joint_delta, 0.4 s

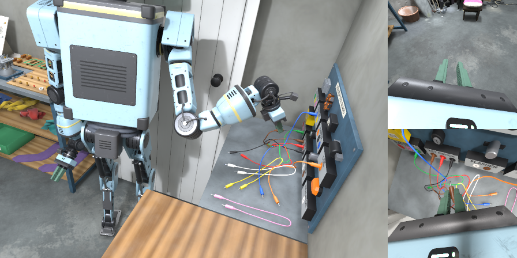R joints -35 10 105 118 52 -95 3, -129 -693 1016, 14 -50 -86, -96 -27 0, 10. L joints 19 14 -117 29 91 -58 1, -120 326 504, -80 26 -55, 42 89 -20, 22. Torso joints 509. Base. Camera -1047 -377 1598, 82 2 -58, 10 -99 11

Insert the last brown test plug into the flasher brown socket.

R538488483383344591592490 B500500500
